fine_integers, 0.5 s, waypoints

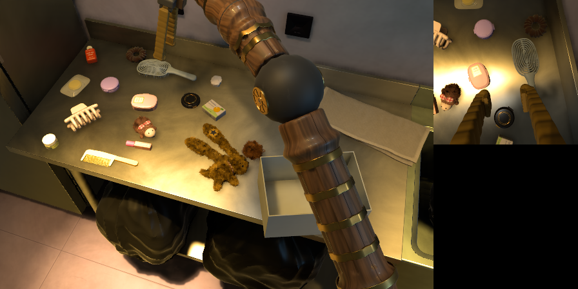R 1185 141 212, 14 17 -98, 74 -68 -1, 56. Camera 153 347 1088, 55 -20 -81, -37 -93 -3
118466,14132,21230,-27754,-12167,-3032,5570

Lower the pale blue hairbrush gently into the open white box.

124827,9510,11675,-27215,-12983,-3361,5170
